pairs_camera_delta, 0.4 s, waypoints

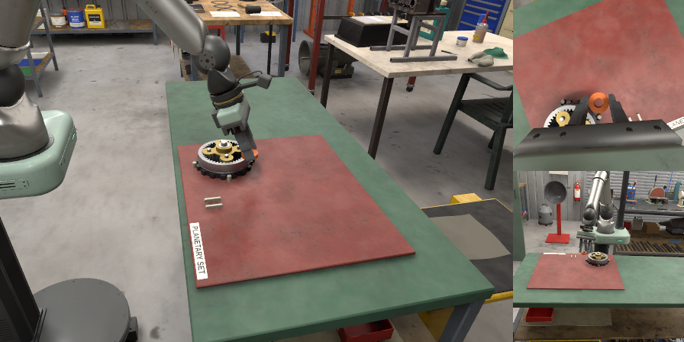R -15 -47 864, 34 81 48, -8 53 -84, 37. Camera 525, 4 -84 -54

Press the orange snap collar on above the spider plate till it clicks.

position x=-53 y=-49 z=+50 rotation rx=+0.4 ry=-3.4 rz=-1.8 grip=-37
